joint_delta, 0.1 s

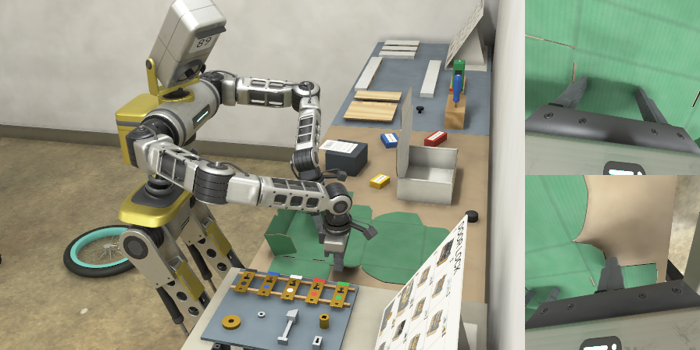R joints 92 35 -109 66 -75 71 -154, 552 -231 50, -1 12 -99, 3 -99 -12, 0. L joints 85 14 -105 93 -112 72 -93, 461 9 17, 26 1 -96, 4 -100 0, 87. Torso joints 377. Base. Camera 836 -1519 989, -31 84 -46, 95 31 -6

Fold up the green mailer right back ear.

R482521545491558494454500 L490498494490495490497500 T499 B500500500
